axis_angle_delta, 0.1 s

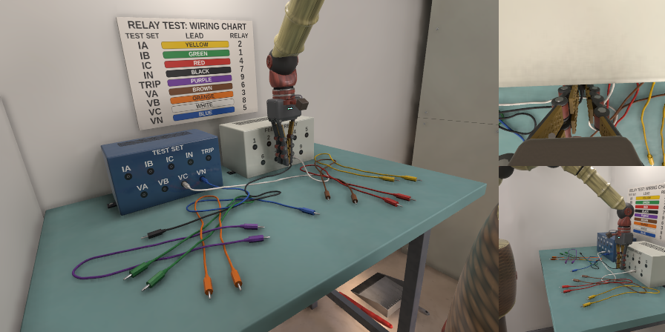R 714 -226 55, -1 0 -100, -10 -100 0, 11. Base. Camera 138 338 309, 76 -56 -32, -61 -79 -7

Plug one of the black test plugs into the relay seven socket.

position: 0.7 -0.1 0.0; rotation: 0.38 -0.71 0.60 0.8; gripper: 0.0
base: 0.0 0.0 0.0
